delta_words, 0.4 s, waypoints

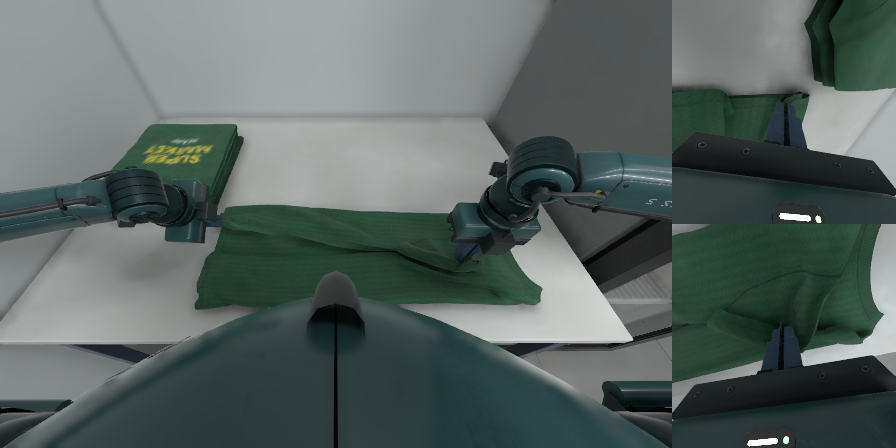R 238 400 245, 0 100 8, 100 0 -5, 4. L -267 431 345, 3 87 49, 1 -49 87, 3. Base. Head 0 52. Camera 1280, 0 79 62, 100 0 0

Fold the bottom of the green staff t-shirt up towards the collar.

R down 8 near 9 tipaway 0 close 4 L right 1 down 3 near 3 tipaway 0 close 1 B500500500 E500500
